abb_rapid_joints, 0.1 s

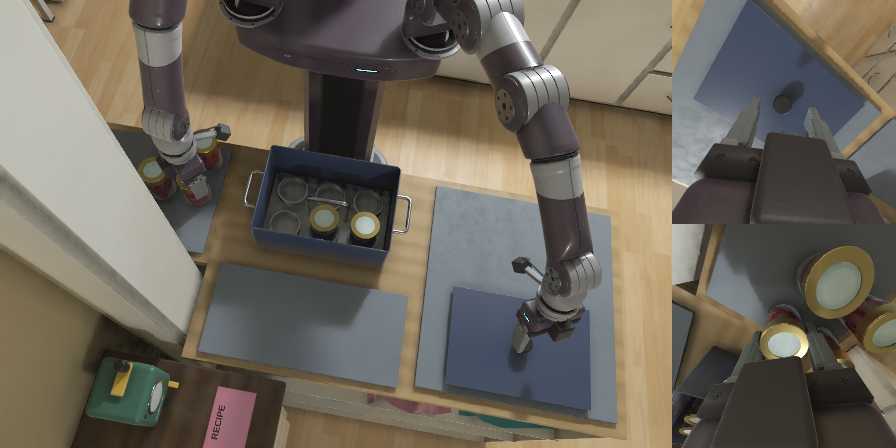R joints 10 24 36 99 0 21 36, 406 -247 83, -1 0 -100, -70 -71 1, 59. L joints 27 63 14 44 0 43 0, 608 474 102, 24 13 -96, 46 -89 0, 65. Torso joints 833. Base. Camera 869 96 1080, -39 -3 -92, -18 98 4
T_ROB_R: MoveAbsJ [9.6,24.4,36.2,98.7,-0.5,20.9,35.5], vmax, fine, tool0;
T_ROB_R: g_MoveTo 58.7;
T_ROB_L: MoveAbsJ [27.5,63.2,13.7,44.3,-0.2,42.7,0.1], vmax, fine, tool0;
T_ROB_L: g_MoveTo 65.2;
Set_torso [832.7];
Set_base [0.0,0.0,0.0];

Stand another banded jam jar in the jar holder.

T_ROB_R: MoveAbsJ [9.7,24.2,36.2,98.8,-0.6,20.9,35.6], vmax, fine, tool0;
T_ROB_R: g_MoveTo 49.9;
T_ROB_L: MoveAbsJ [27.5,63.2,13.7,44.4,-0.2,42.6,0.2], vmax, fine, tool0;
Set_base [0.1,0.0,0.0];
